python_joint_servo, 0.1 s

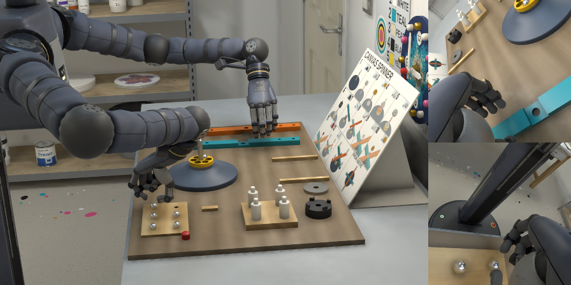R joints 73 61 -93 114 112 -83 -103, 328 -232 885, 0 0 -100, -87 49 0, 13, tips 18 27 107, 17 67 108, 6 44 74, -10 40 66, -22 39 59. L joints 64 30 -61 66 96 -76 -68, 607 141 907, 4 0 -100, 4 100 0, 40, tips 15 -19 124, 21 -74 126, 4 -74 125, -12 -75 122, -27 -77 109. Torso joints 710. Base. Camera 409 -1687 1569, 4 93 -35, 100 -6 -4
right.servo_j([1.268, 1.067, -1.628, 1.987, 1.952, -1.448, -1.791])
right.gripper.move(0.013)
right.move_thumb(0.018, 0.027, 0.107)
right.move_index(0.017, 0.067, 0.108)
right.move_middle(0.006, 0.044, 0.074)
right.move_ring(-0.010, 0.040, 0.066)
right.move_little(-0.022, 0.039, 0.059)
left.servo_j([1.118, 0.530, -1.059, 1.145, 1.676, -1.332, -1.180])
left.gripper.move(0.040)
left.move_thumb(0.015, -0.019, 0.124)
left.move_index(0.021, -0.074, 0.126)
left.move_middle(0.004, -0.074, 0.125)
left.move_ring(-0.012, -0.075, 0.122)
left.move_little(-0.027, -0.077, 0.109)
torso.move(0.710)
base.move(0.000, 0.000, 0.000)

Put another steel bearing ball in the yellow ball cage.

right.servo_j([1.238, 1.039, -1.637, 1.957, 1.928, -1.423, -1.802])
right.move_little(-0.021, 0.039, 0.059)
left.servo_j([1.118, 0.530, -1.059, 1.147, 1.676, -1.332, -1.179])
left.move_index(0.021, -0.075, 0.126)
left.move_middle(0.004, -0.075, 0.125)
